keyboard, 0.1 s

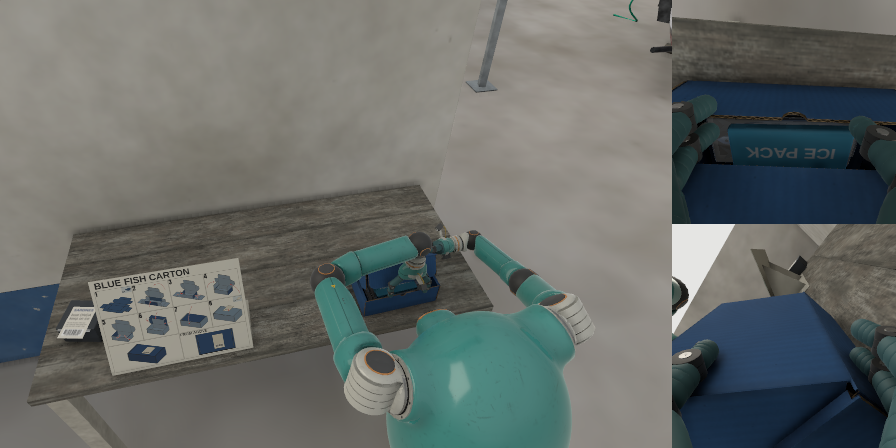R 293 1124 1043, -96 0 -27, -18 74 65, 100, tips 0 -59 146, 12 57 147, -12 59 146. L 252 1129 879, -1 100 6, -97 1 -26, 99, tips 0 59 145, 12 -57 147, -12 -58 147. Base. Camera 1236, 1 69 73, 100 -2 0

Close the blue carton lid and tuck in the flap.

R> d1 f1 s1 i2 j1 x6 L> a1 w1 i1 x1
